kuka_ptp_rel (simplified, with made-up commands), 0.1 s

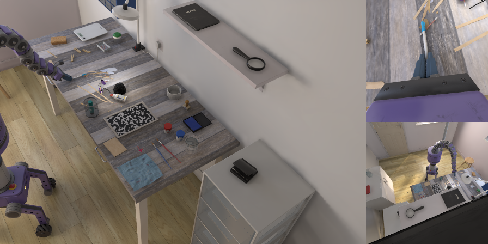R joints -78 25 20 22 32 -11 155, 471 506 19, 63 30 -71, 43 -90 1, 7. Torso joints 118. Base. Camera 812 -1353 1538, 16 66 -73, 98 -17 6

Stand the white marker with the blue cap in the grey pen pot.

PTP_REL {A1 0.50, A2 -0.52, A3 -0.07, A4 0.30, A5 0.78, A6 -0.12, A7 -1.40}
GRIP(7.0)
